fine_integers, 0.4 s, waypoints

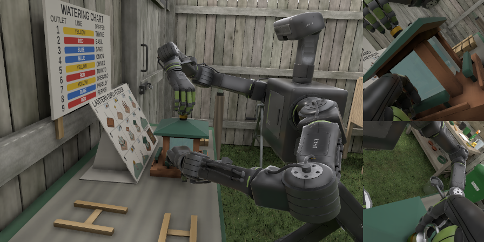R 415 -5 1047, 1 2 -100, -55 83 1, 16, tips 15 29 124, 22 60 125, 4 62 125, -12 56 122, -28 58 110. L 420 98 868, 17 -55 -82, -25 78 -57, 25, tips 16 -19 107, 16 -75 107, 6 -43 74, -10 -40 66, -21 -39 60. Base. Camera 415 971 1271, 1 -97 -26, -100 -2 4
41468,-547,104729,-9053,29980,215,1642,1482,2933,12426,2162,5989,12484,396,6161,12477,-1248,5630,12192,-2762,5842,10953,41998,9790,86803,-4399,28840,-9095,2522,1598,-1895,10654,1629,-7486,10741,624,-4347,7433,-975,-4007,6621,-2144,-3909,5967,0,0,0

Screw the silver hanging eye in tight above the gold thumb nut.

41569,-380,104890,3254,31106,330,161,1668,4359,12022,2036,5231,12296,374,5600,12321,-1248,5636,12190,-2771,5919,10954,41928,9923,85638,-4425,28962,-8785,1067,1597,-1887,10653,1732,-6558,10842,599,-4351,7474,-984,-3952,6614,-2116,-3886,6015,3,18,8
